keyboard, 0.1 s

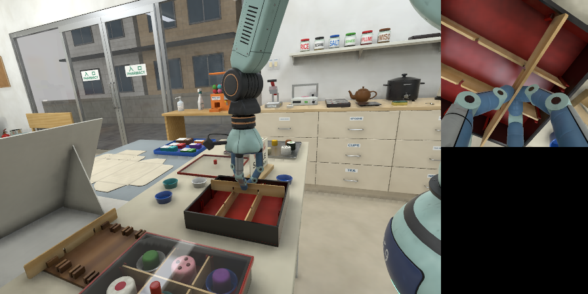R 47 260 544, -1 100 -3, 40 3 92, 0, tips 0 -9 146, 6 4 145, -4 4 145. Base. Camera 320, -2 27 96, 100 7 0

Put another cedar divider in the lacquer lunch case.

> f5 z25
